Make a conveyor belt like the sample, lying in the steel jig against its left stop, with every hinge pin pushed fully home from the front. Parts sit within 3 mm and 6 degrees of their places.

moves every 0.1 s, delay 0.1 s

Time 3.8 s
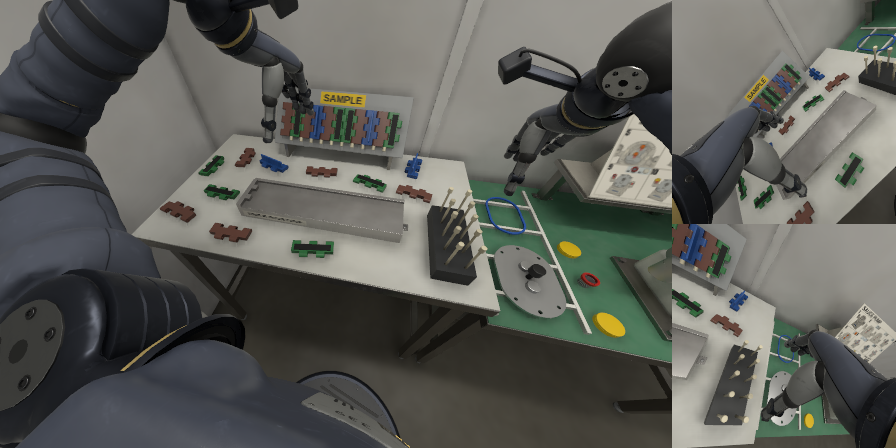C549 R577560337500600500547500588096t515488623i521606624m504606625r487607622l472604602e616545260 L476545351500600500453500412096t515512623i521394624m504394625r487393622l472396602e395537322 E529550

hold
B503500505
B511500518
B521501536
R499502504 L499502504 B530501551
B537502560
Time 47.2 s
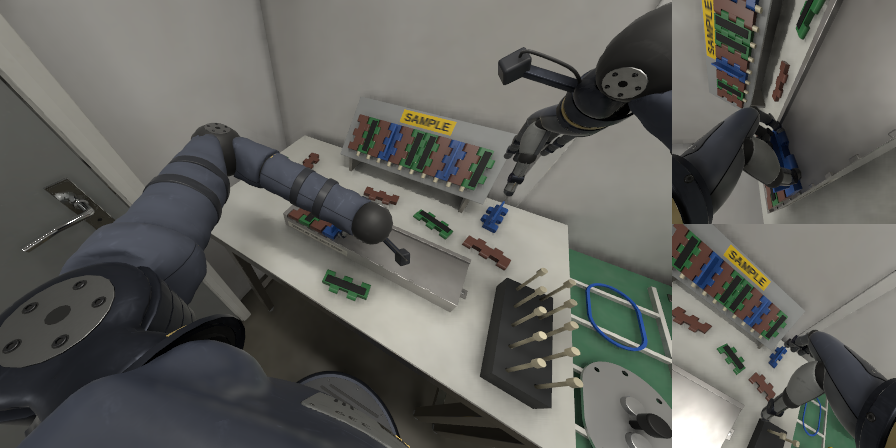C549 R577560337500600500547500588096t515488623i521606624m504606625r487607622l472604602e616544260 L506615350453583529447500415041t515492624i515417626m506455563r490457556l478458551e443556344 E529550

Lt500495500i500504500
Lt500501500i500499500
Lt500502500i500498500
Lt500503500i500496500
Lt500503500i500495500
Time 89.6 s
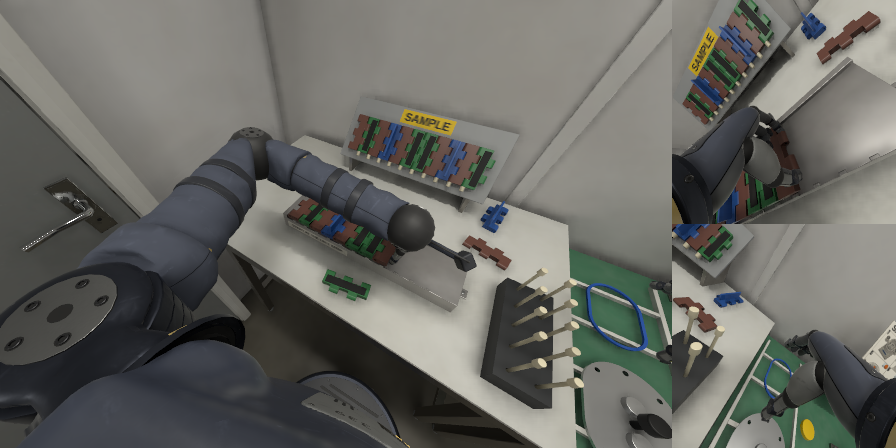C549 R631593282512597523545474585096t515488623i521606624m504606625r487607622l472604602e622547169 L537615331488599508448500415044t516495624i514416626m507455563r490457556l478459551e459558344 E529550

Lt500507500i501490500m500501505r500501502l500501502
Li501491500m500502507r500502506l500502505
Lt500503500i501495500m500502508r500500505l500501504
Lm500500506r500501503
Li500501500m500499504r500500502l500500502
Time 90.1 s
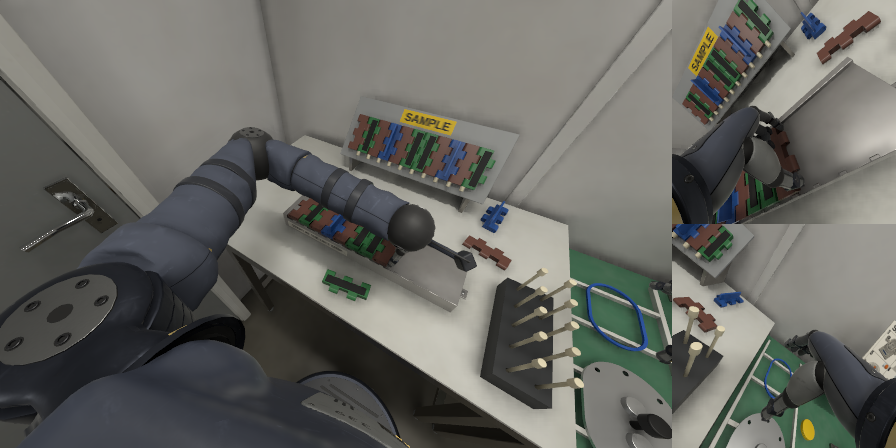C549 R631593282512597523545474585096t515488623i521606624m504606625r487607622l472604602e622547169 L537615331488599507448500415055t516502624i515406626m507457571r490459561l478460556e458558344 E529550

Lr500500502
Lt500498500r500500502
Lr500500502l501500502
Lm500500501r500500502
L500499499r500500502
L501494499t499500500l500500501
L502486499r500501501
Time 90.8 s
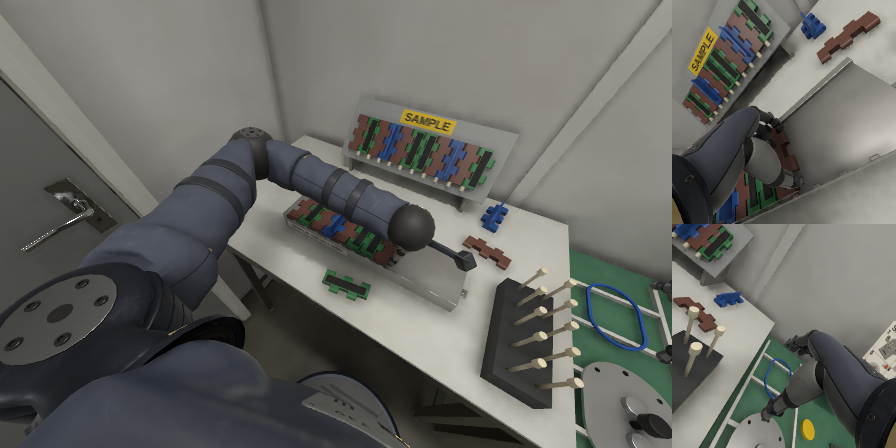C549 R631593282512597523545474585096t515488623i521606624m504606625r487607622l472604602e622547169 L537615331488599507448500415053t516500625i515407626m507456574r490459565l479460559e459558344 E529550

L500478500
L495474502500500499500
L481474510501500498500e473485503
L465477519502500496500e454484501
L451481527503499495500
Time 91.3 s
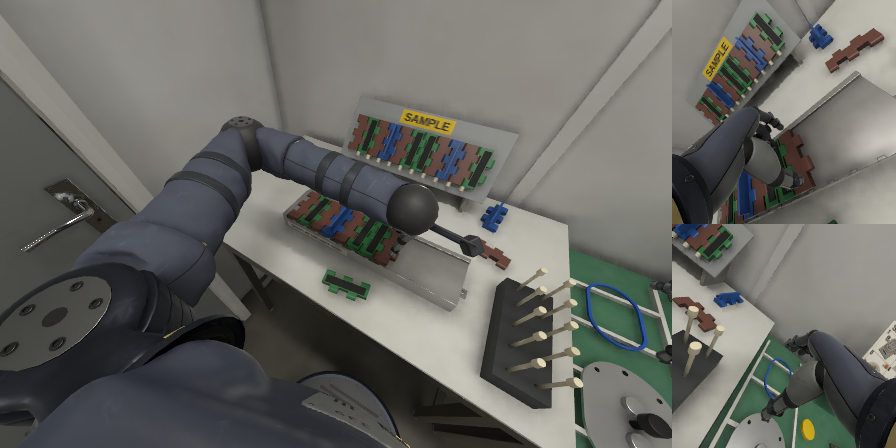C549 R631594282512597523545474585096t515488623i521606624m504606625r487607622l472604602e622547169 L532603333490599509447502415053t515500624i515407626m507456574r490460566l478460559e448551345 E529550

L443485531503499495500
L442488532503499494500
L442490532503499494500e418499469
L441492532504499494500e422498460
L441493532504499494500
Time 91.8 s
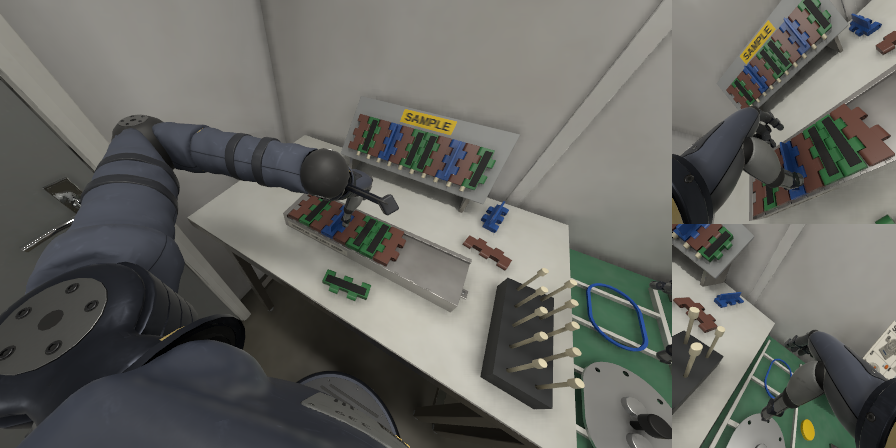C549 R632593282512597523545474585096t515488623i521606624m504606625r487607622l472604602e622547169 L506596348499599514450512414053t515500624i515407626m507456574r490460566l478460559e414550336 E529550

L441495532503499494500
L442496532503499494500
L448497529504498495500
L456498525503499496500
L470499518502499497500
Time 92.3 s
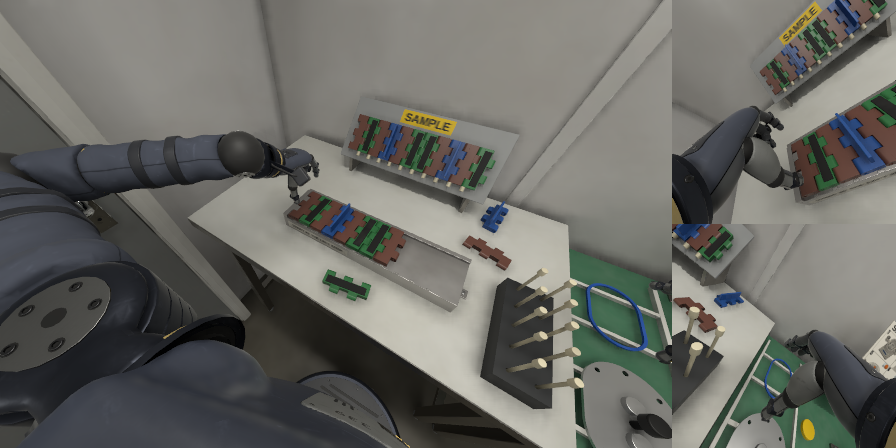C549 R632593282512597523545474585096t515488623i521606624m504606625r487607622l472604602e623547169 L476593365509597521453523415053t515500624i515407626m507456574r490460566l478460559e382550308 E529550

L481501511501499498500
L492501505
hold
hold
hold
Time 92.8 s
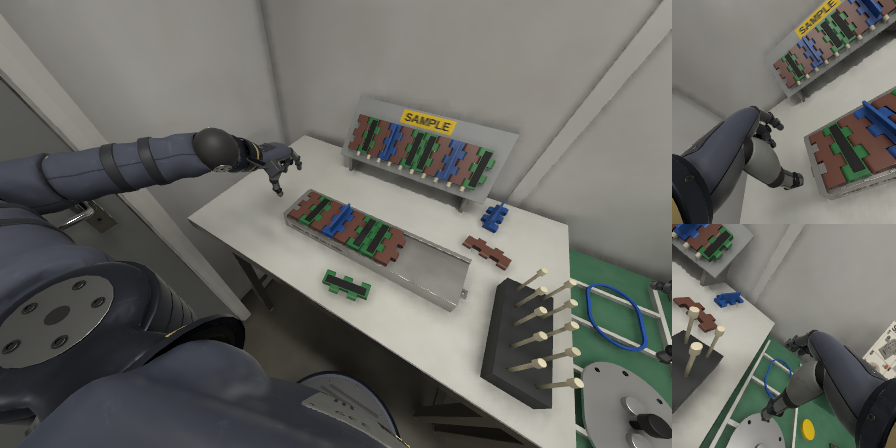C549 R631593282512597523545474585096t515488623i521606624m504606625r487607622l472604602e622547169 L466593370512597523454526415053t515500624i515407626m507456574r490460566l478460559e377550300 E529550

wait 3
R500498500 L500498499
R500494500e500493501 L500494499e500495500
R500488500e500486501 L500488500e500488500
R500482500e500481500 L500482500e500482500
R500476500e500480500 L500477500e500480500
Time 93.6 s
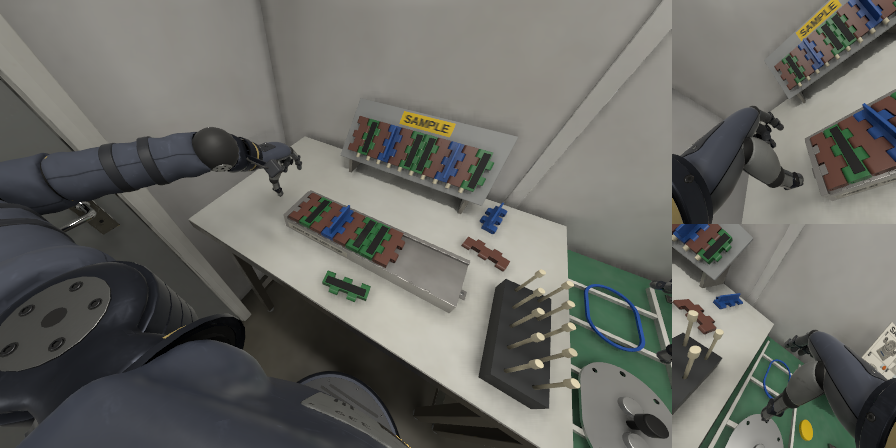C549 R631593282512597523545474585096t515488623i521606624m504606625r487607622l472604602e622546169 L466593370512597523454526415053t515500624i515407626m507456574r490460566l478460559e378549300 E529550

R500473500e500480500 L500473500e500480500
R500478500e500480500 L500477500e500480500
R500481500e500480500 L500481500e500480500
R500481500e500480500 L500481500e500480500
R500479500e500480500 L500479500e500480500
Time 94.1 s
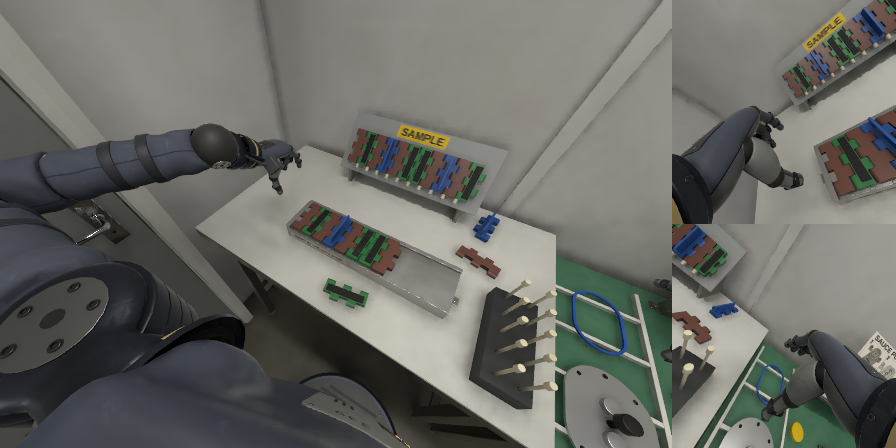C549 R631591282512597523545474585096t515488623i521606624m504606625r487607622l472604602e622545169 L466591370512597523454526415053t515500624i515407626m507456574r490460566l478460559e378549300 E529550

R500480500e500480500 L500480500e500480500
R500481499e500480500 L500481500e500480500
R500480500e500480500 L500481500e500480500
R500480500e500480500 L500480500e500480499
R500481500e500480501 L500480500e500480499
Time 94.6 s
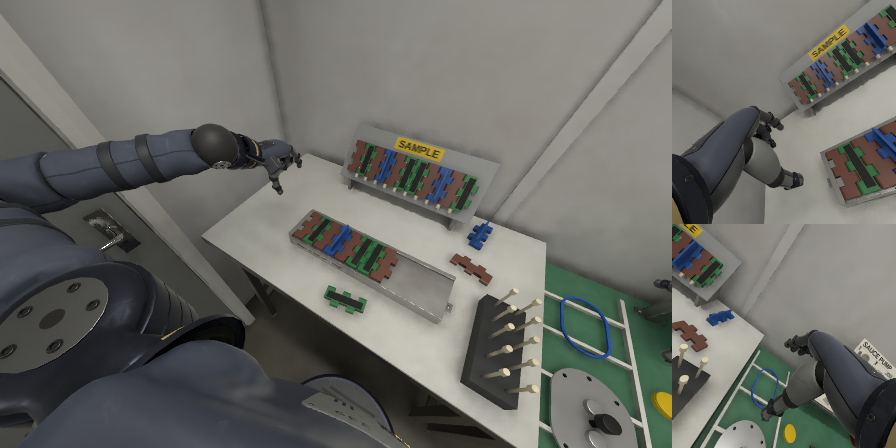C549 R632591282512597523545474585096t515488623i521606624m504606625r487607622l472604602e622547169 L466591370512597523454526415053t515500624i515407626m507456574r490460566l478460559e378550301 E529550

R500480500e500480500 L500480500e500480500
R500480500e500480500 L500480500e500480500
R500480500e500480500 L500481500e500480500
R500482500e500480500 L500483500e500480499
R500487500e500481501 L500487500e500480500
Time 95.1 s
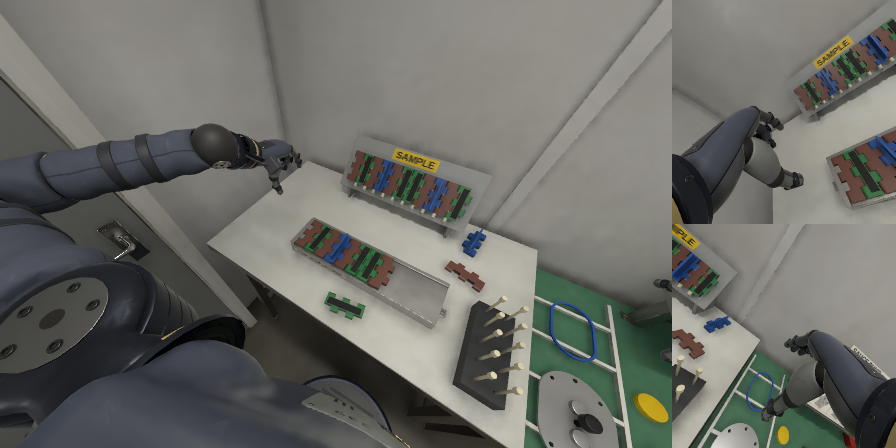C549 R632591282512597523545474585096t515488623i521606624m504606625r487607622l472604602e622547169 L466591370512597523454526415053t515500624i515407626m507456574r490460566l478460559e378550301 E529550

R500493500e500488501 L500493500
L500497500
hold
hold
hold
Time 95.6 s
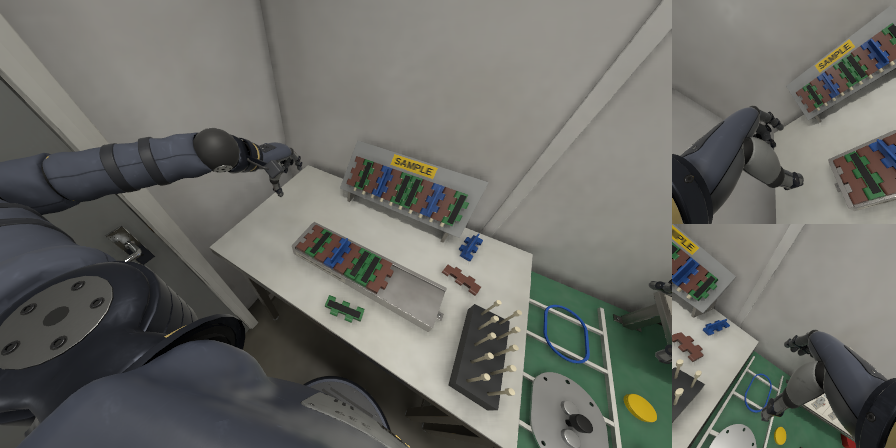C549 R632593282512597523545474585096t515488623i521606624m504606625r487607622l472604602e622547169 L466593370512597523454526415053t515500624i515407626m507456574r490460566l478460559e378550300 E529550

B500500499
B500500494
B500500484
B500500473
R501500499500501500500 L502500499 B500500463
R501500498 B500500454
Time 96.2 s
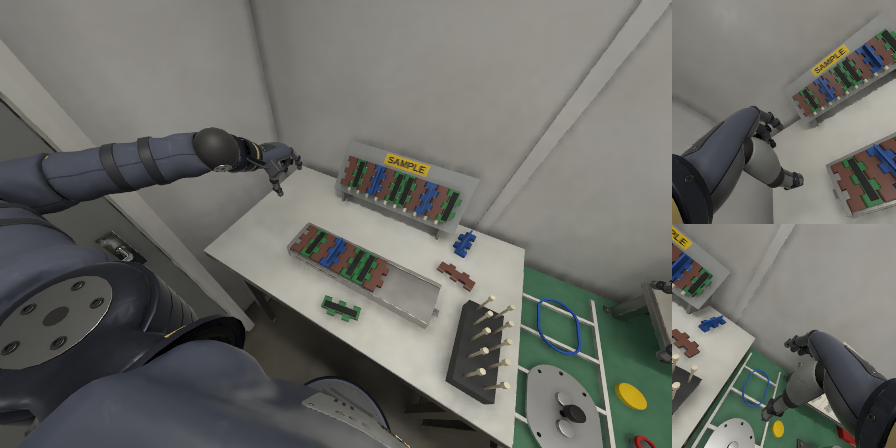C549 R632593282512597523545474585096t515488623i521606624m504606625r487607622l472604602e623547169 L466593370512597523455526415053t515500624i515407626m507456574r490460566l478460559e378550300 E529550

B500500445
L501499500 B500500438
R500500499 B500500432
B500500427
R501500499 B500500422
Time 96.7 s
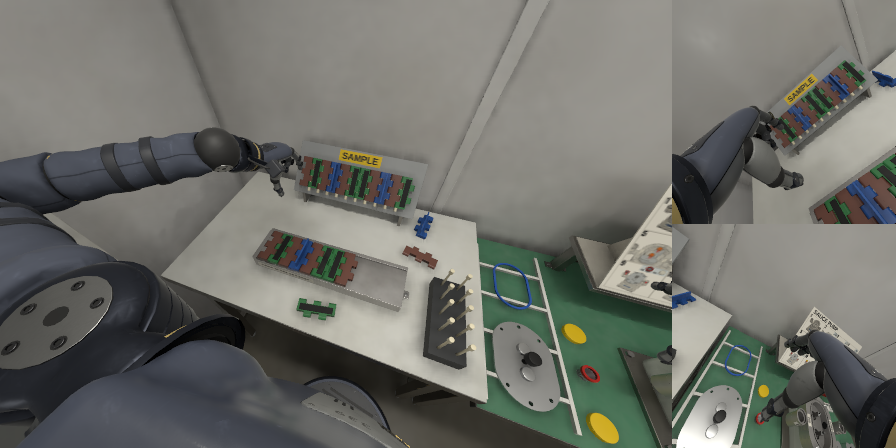C549 R632593281512597523546474585096t515488623i521606624m504606625r487607622l472604602e621546165 L467593370512597523454526415053t515500624i515407626m507456574r490460566l478460559e380550304 E529550

B500500420
B499500419
L500500500 B499500420
B500500421
B500500424
